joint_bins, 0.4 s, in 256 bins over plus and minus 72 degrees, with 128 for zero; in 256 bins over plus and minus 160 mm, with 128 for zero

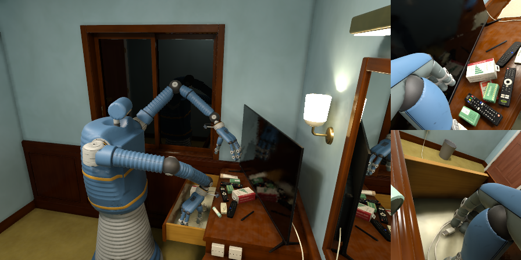R joints 85 -7 50 61 117 89 13, 561 -35 26, -1 1 -100, -67 -74 0, 72, tips 26 24 198, 41 123 200, 11 121 199, -18 65 107. L joints 145 31 10 97 -16 -20 -33, 739 360 403, 0 0 -100, -88 47 0, 154, tips 26 17 196, 37 -167 198, 7 -168 200, -22 -169 194. Torso joints 238. Camera 878 -1448 1195, -20 93 -31, 98 21 1

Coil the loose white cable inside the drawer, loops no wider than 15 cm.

141 125 116 166 89 110 96 11 130 150 123 127 116 126 128 118 125 128 128 126 128 128 128 128 128 128 128 255 128 128 128 128 128 128 128 128 128 128 128 128 128
